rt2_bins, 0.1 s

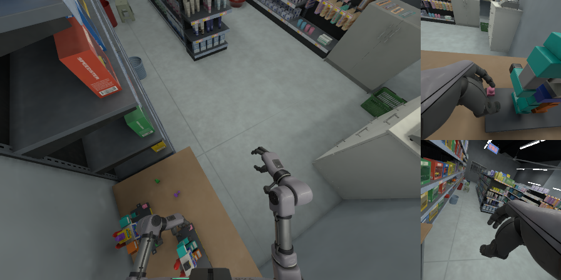R 404 -214 331, 31 29 -90, 94 7 34, 50, tips 15 15 124, 23 79 125, 5 79 125, -11 40 66, -27 37 60. L 75 143 73, -56 -34 -76, -66 73 16, 20, tips 15 -22 124, 23 -71 126, 5 -43 74, -11 -40 66, -27 -37 59. Base. Head 0 66. Camera 219 0 980, 41 0 -91, 0 -100 0

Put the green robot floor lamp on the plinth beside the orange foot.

0 128 128 128 128 128 128 123 128 128 128 128 128 128 128 128 128 128 128 128 128 128 128 130 130 130 128 128 128 196 128 129 128 128 127 128 128 128 128 128 128 128 128 128 128 128 128 128 128 128
